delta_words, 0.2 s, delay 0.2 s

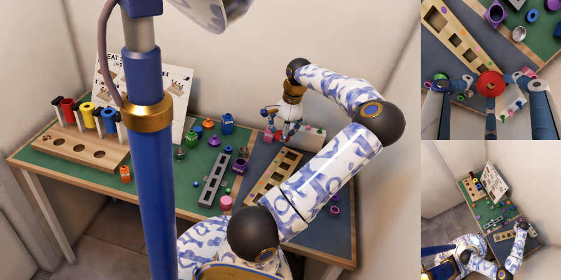R 282 676 820, 2 100 5, 21 -5 98, 50, tips 0 -33 146, 29 16 146, -28 16 146. Base. Camera 838, 3 66 75, 100 -5 0

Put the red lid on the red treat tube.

R left 99 up 43 near 6 cw 1 tipleft 1 close 15t500505499i493496498m507497498 B500500500
